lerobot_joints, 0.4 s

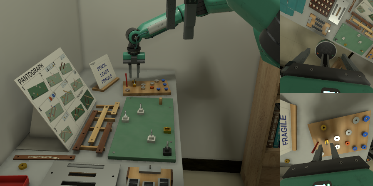R joints 20 81 -41 85 -98 68 -77, 457 -658 860, 0 -1 -100, -98 19 0, 27. L joints 91 26 -65 108 100 -114 85, 493 73 1237, 0 0 -100, 0 -100 0, 110. Torso joints 718. Base. Camera 723 699 1361, -20 -90 -40, -98 21 0
{"right_j1.pos": 19.8, "right_j2.pos": 80.6, "right_j3.pos": -41.3, "right_j4.pos": 85.1, "right_j5.pos": -98.5, "right_j6.pos": 68.4, "right_j7.pos": -77.4, "right_grip.pos": 24, "left_j1.pos": 91.3, "left_j2.pos": 26.0, "left_j3.pos": -65.0, "left_j4.pos": 108.2, "left_j5.pos": 99.6, "left_j6.pos": -113.9, "left_j7.pos": 84.6, "left_grip.pos": 100, "t1.pos": 717.8, "forward.pos": 0.0, "left.pos": 0.0, "turn_left.pos": 0.0}

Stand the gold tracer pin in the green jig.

{"right_j1.pos": 19.7, "right_j2.pos": 80.4, "right_j3.pos": -41.4, "right_j4.pos": 84.9, "right_j5.pos": -98.5, "right_j6.pos": 68.3, "right_j7.pos": -78.1, "right_grip.pos": 24, "left_j1.pos": 91.3, "left_j2.pos": 25.9, "left_j3.pos": -65.0, "left_j4.pos": 108.2, "left_j5.pos": 99.6, "left_j6.pos": -113.9, "left_j7.pos": 84.6, "left_grip.pos": 100, "t1.pos": 717.7, "forward.pos": 0.1, "left.pos": 0.0, "turn_left.pos": 0.0}
